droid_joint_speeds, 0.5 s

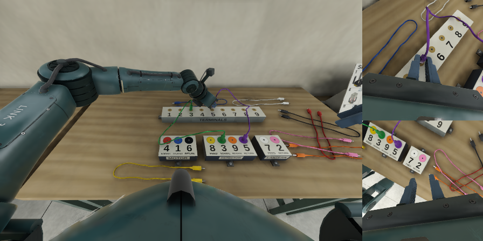R joints 118 100 -88 118 109 -99 -19, 325 -415 214, 26 24 -93, 67 -74 0, 30. L joints 94 7 -104 77 84 -35 17, 558 -146 82, 36 -59 -72, -86 -51 -2, 14. Torso joints 350. Base. Head 0 46. Camera 110 0 429, 70 0 -72, 0 -100 0

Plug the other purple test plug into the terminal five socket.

[0.00, 0.00, 0.00, 0.00, 0.00, 0.00, 0.00, 0.73, -0.02, 0.00, -0.01, -0.01, -0.02, 0.01, 0.00, 1.00, 0.000, 0.000, 0.000, 0.000, 0.00, 0.00]
